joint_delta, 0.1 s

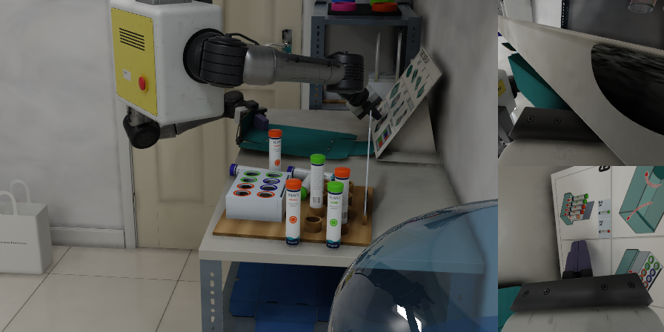R joints 80 2 -105 55 39 -47 12, 747 25 929, 76 7 -64, 62 -36 69, 0. L joints 3 28 -6 104 105 -77 106, 419 186 905, 6 -98 -17, 100 6 0, 0. Torso joints 359. Base. Camera -743 -1606 1528, 49 80 -34, 85 -53 0

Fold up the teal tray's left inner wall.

R494500499479503517489505 L497498497506494506507500 B500500500
